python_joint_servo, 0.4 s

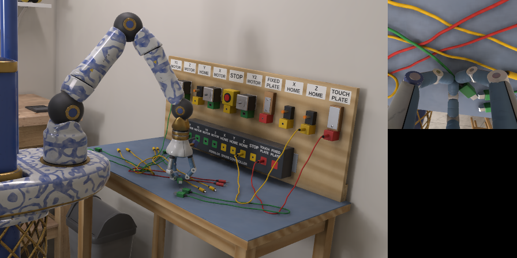R joints 5 32 -27 123 27 31 57, 398 -177 15, 0 0 -100, -32 -95 0, 2, tips 0 -6 134, 11 7 133, -5 5 134. Torso joints 577. Base. Camera -687 -1415 582, 66 72 -23, 74 -66 7
arm.servo_j([0.079, 0.556, -0.472, 2.139, 0.474, 0.548, 0.991])
arm.gripper.move(0.002)
arm.move_thumb(0.000, -0.006, 0.134)
arm.move_index(0.011, 0.007, 0.133)
arm.move_middle(-0.005, 0.005, 0.134)
torso.move(0.577)
base.move(0.000, 0.000, 0.000)

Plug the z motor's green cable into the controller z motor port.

arm.servo_j([0.023, 0.479, -0.537, 2.128, 0.405, 0.634, 1.051])
arm.gripper.move(0.000)
arm.move_thumb(0.000, 0.000, 0.130)
arm.move_index(0.008, 0.004, 0.130)
arm.move_middle(0.002, -0.001, 0.129)
